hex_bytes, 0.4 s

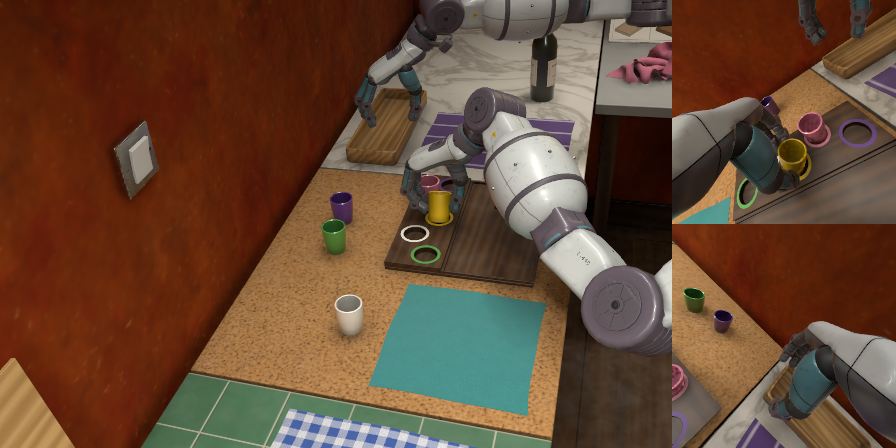R 44 778 1500, 0 100 -1, -100 0 1, 70, tips 21 13 153, 34 103 155, 9 103 154. L 109 853 1256, -2 100 2, 95 3 -31, 40, tips 23 -18 153, 34 -82 155, 9 -75 154. Camera 916, -6 58 82, 99 10 0

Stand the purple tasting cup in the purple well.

ABF9BD8907FD8027E56918008008008008008008008008007877CB58C8017FF81C61A7ED88F8118007068038016C5812
